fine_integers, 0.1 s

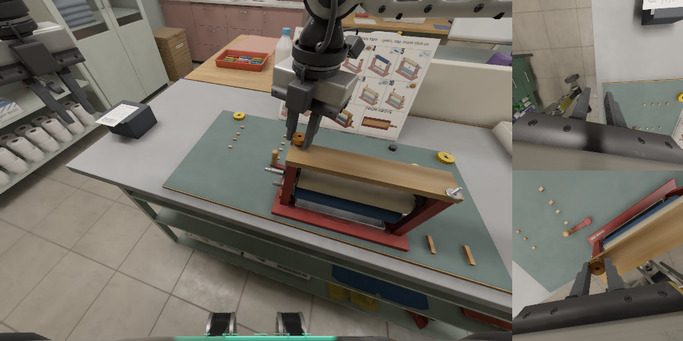R 391 -82 1081, 1 0 -100, -62 -78 0, 25. L 419 330 1119, 0 0 -100, 82 -57 0, 26. Base. Head 0 50. Camera 117 0 1309, 64 0 -77, 0 -100 0
39077,-8244,108149,29657,-10322,94,2539,41931,33015,111861,-27855,-14510,-40,2637,0,0,0,-12,8729

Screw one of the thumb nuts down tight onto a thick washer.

39067,-8261,108157,26040,-17525,85,2043,41950,33002,111854,-27853,-14509,-38,2637,3,-4,-4,-18,8729
